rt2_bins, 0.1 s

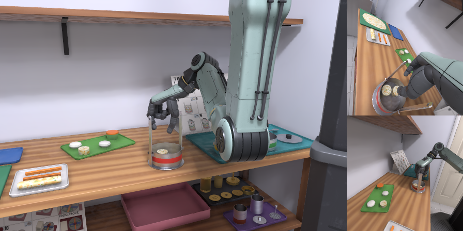R 455 -192 140, 10 0 -100, 97 23 9, 23, tips 19 26 149, 20 85 150, 8 52 89, -13 48 79. Base. Camera -114 542 433, 56 -79 -26, -82 -58 1

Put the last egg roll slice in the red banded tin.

0 144 128 127 122 123 133 204 128 128 128 128 128 128 128 128 128 128 128 128 128 128 128
